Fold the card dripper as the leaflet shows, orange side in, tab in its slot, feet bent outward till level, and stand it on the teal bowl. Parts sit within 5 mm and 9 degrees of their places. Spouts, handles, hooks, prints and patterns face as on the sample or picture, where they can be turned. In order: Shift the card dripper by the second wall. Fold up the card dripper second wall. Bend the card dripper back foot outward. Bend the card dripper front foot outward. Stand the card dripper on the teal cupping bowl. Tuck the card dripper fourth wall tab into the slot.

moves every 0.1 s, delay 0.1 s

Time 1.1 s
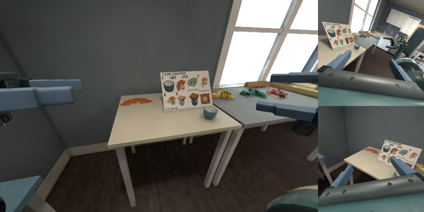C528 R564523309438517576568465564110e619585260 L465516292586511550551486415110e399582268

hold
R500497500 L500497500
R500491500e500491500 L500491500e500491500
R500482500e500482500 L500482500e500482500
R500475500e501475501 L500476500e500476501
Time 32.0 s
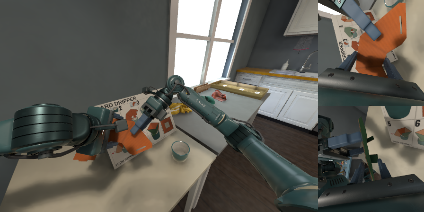C528 R479563318437563455514566574039e572569318 L464564321514566574486575436077e385545266

hold
hold
hold
hold
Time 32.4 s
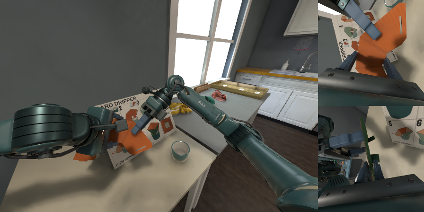C528 R478562317437563455514566574012e572569318 L464564321514566574486575436077e385545266

hold
hold
R501500501 L499495495499500500513
R503500501502500500500 L497490490498500500500
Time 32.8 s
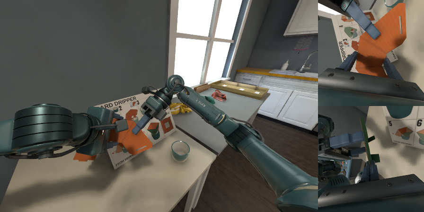C528 R478562317437563455513566574001e572569318 L464564321514566574486575436077e385545266

R509500503506499500500 L493484484495499498500
R515500504510498501500 L490482482490498496500
R521499506514497503500 L488483483485498494500
R525500507517496503500 L487487485483497493500
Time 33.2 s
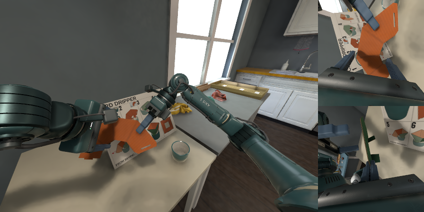C528 R484562319436567462510556582001e577568317 L460557314516575565491566426090e382540263

R526499508518496503500 L489492488482497493500
R526499508518496503500 L491498491482498493500
R526499509517496503500 L493503497482498492500
R526499509517495503500 L494507502482498491500
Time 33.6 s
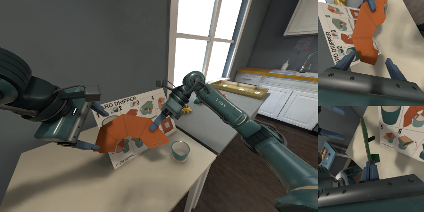C528 R494562322435572475504536593001e585567314 L456555310522585547499549413090e381539261

R526499509518495503500 L496509508482499491500
R526498509518496503500 L497510513483499491500
R526498509517496503500 L499512518483499491500
R524498509516496503500 L500511519485499491500
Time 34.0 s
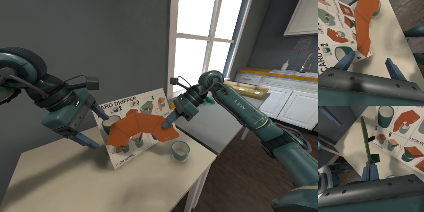C528 R504562325432573490497511599001e596567308 L454558314533591525505524403090e382543263

R515499506510497502500 L500507513490500494500
R505500502504499500500 L500502505
hold
hold
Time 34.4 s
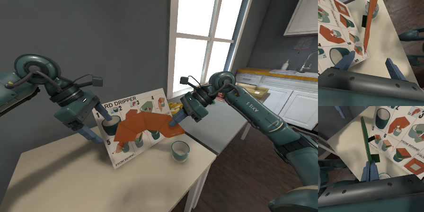C528 R509561327431572497494498600001e603566303 L455561319539591513507512401090e384546266

R504499501502500501500 L509517513498500499460
R507499503505499502500e506503493 L517534525496500498460
R507500503 L521541525496500498460
R503500501502499500500 L517535516498500499460
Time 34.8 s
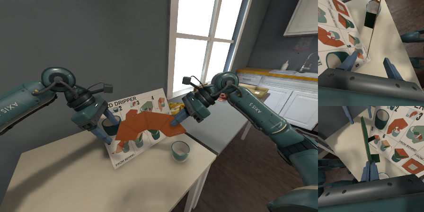C528 R511561328430571500493494600001e604567301 L459570325541591510507508401072e387549270

R501499499501500500500 L510522508500500499460
R500500500 L504507503501500500460
L501500500501500500460
L500499499500500500460
